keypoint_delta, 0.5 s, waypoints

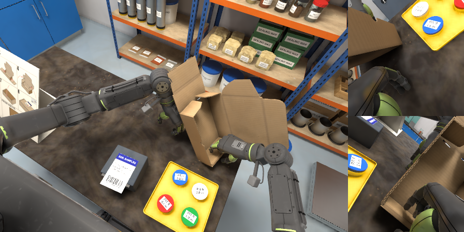R 217 665 308, -17 98 14, -78 -22 58, 24, tips 15 20 124, 15 74 126, 6 44 74, -10 40 66, -21 39 59. L 22 649 419, -26 96 14, -85 -29 44, 50, tips 15 -14 125, 24 -79 125, 7 -79 125, -10 -40 66, -21 -39 59. Base. Camera 702, 6 81 59, 100 -7 0

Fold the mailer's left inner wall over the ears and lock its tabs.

R516509480464492531480481530t500500500i499500500m500500501l500500500 L500500500496499502504502499i500500499m499500500r500500500l500500499 B500500500
